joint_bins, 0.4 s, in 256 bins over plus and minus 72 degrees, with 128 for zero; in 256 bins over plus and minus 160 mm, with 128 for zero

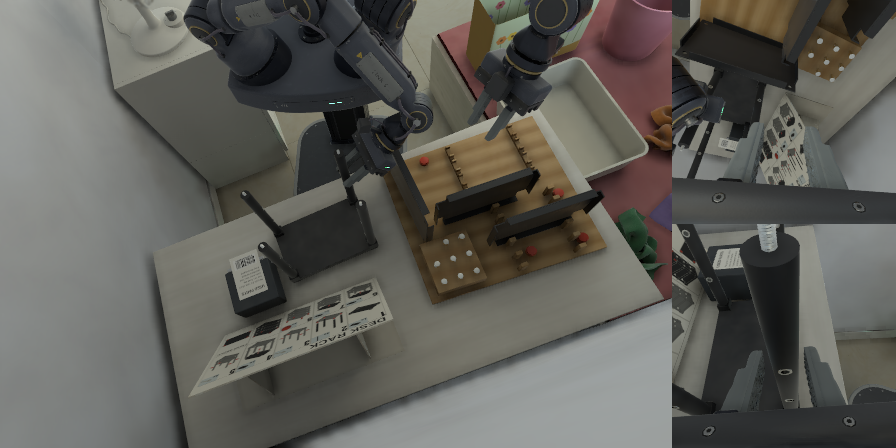R joints -67 82 -16 69 -36 86 -39, 395 99 179, 34 -75 -57, -91 -41 0, 34. L joints -37 13 -80 95 26 72 -101, 408 383 385, 29 -36 -89, 78 63 0, 34. Torso joints 580. Base. Camera 852 252 1092, -34 -17 -93, -5 98 -17

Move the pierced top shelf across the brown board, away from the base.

124 117 130 126 136 132 128 80 122 127 124 131 126 124 133 93 128 128 128 128
